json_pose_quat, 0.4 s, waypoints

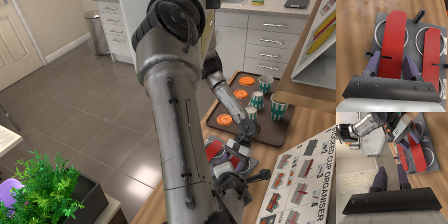R 170 -183 233, -15 86 -49, 48 -37 -80, 28. L 182 -45 53, -35 -61 -71, -87 49 0, 54. Base. Camera 190 -671 896, -27 71 -65, 96 26 -11
{"right": {"position": [0.170, -0.183, 0.233], "rotation": [0.503, -0.825, -0.251, -0.062], "gripper": 0.028}, "left": {"position": [0.182, -0.045, 0.053], "rotation": [0.329, 0.467, -0.798, 0.193], "gripper": 0.054}, "base": [0.000, 0.000, 0.000]}

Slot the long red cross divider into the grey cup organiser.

{"left": {"position": [0.158, -0.055, 0.133], "rotation": [0.266, 0.401, -0.810, 0.336], "gripper": 0.050}}
